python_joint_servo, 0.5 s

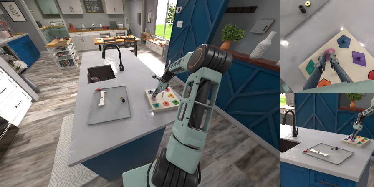R joints 45 42 25 89 5 51 -90, 566 -172 66, 17 30 -94, 87 -48 1, 14. Torso joints 405. Base. Head -16 41. Camera 1 112 630, 73 -20 -65, -27 -96 0
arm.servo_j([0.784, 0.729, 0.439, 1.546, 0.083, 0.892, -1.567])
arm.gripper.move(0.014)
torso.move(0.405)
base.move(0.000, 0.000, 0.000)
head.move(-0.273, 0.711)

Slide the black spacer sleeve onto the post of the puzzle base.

arm.servo_j([0.785, 0.723, 0.441, 1.547, 0.084, 0.896, -1.566])
arm.gripper.move(0.024)
